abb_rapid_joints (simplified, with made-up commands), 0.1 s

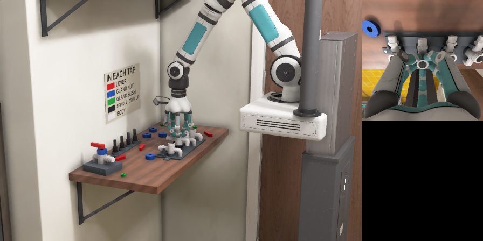R joints -6 25 125 0 30 145, 481 41 74, 0 0 -100, -76 -66 0, 21, tips 0 -18 147, 17 -6 147, 11 15 147, -11 16 146, -18 -6 146. Torso joints 705. Base. Camera -485 1873 666, 45 -86 -25, -89 -46 0
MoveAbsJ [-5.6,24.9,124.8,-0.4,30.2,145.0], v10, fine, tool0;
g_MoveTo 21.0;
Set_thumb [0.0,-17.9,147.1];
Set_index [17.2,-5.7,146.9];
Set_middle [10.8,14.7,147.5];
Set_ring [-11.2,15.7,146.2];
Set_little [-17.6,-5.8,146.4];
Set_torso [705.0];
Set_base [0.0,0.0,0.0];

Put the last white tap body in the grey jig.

MoveAbsJ [-5.6,25.9,124.5,-0.4,29.6,145.0], v40, fine, tool0;
g_MoveTo 6.4;
Set_thumb [0.0,-7.5,141.9];
Set_index [4.1,-3.2,140.5];
Set_middle [2.3,1.9,139.5];
Set_ring [-4.6,6.1,140.1];
Set_little [-5.6,-1.3,140.1];
Set_base [-0.1,0.1,0.0];
